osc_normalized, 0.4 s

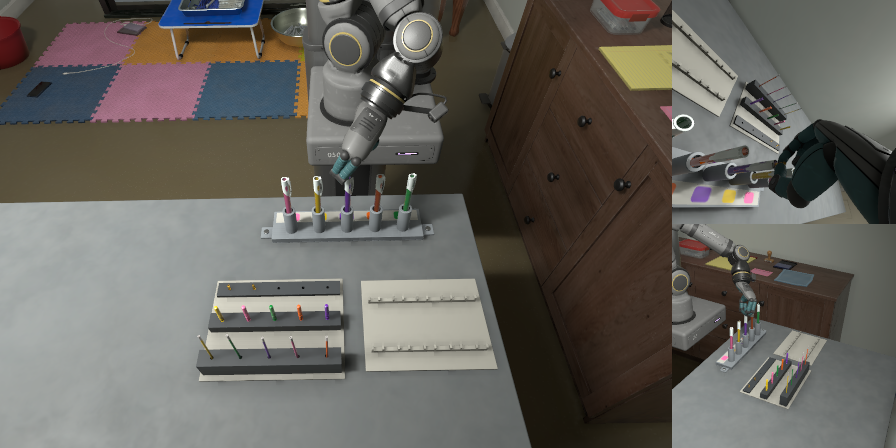R 383 -25 142, -7 -33 -94, 87 -48 11, 0, tips 14 31 90, 16 44 92, 6 36 60. Base. Camera 839 -30 602, -62 -1 -79, 0 100 -2

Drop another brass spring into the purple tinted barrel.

[0.000, 0.000, 0.000, 0.000, 0.000, 0.000, 0.95, -0.004, -0.026, 0.005, 0.000, 0.033, 0.006, 0.000, 0.000, 0.000, 0.000, 0.000, 0.000]
